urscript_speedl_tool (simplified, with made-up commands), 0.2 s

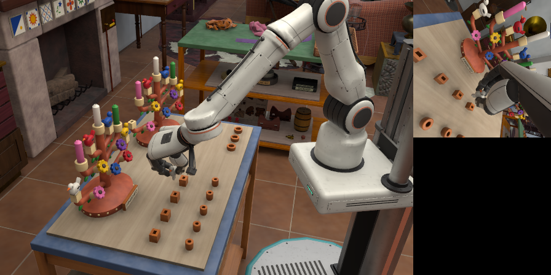R -84 748 1031, 17 88 45, -97 6 26, 12, tips 21 51 175, 33 84 178, 8 84 177, -14 60 80, -31 60 73. Base. Camera 879, 1 52 85, 100 -3 0

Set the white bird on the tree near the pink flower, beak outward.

speedl(in_tool([-0.218, 0.083, -0.110, 0.02, 0.06, 0.18]), a=5)
rq_move(255)
set_thumb([0.000, 0.000, 0.000])
set_index([0.000, 0.000, 0.000])
set_middle([0.000, 0.000, 0.000])
set_ring([-0.004, 0.007, -0.002])
set_little([0.000, 0.000, 0.000])
set_base([0.000, 0.000, 0.00])
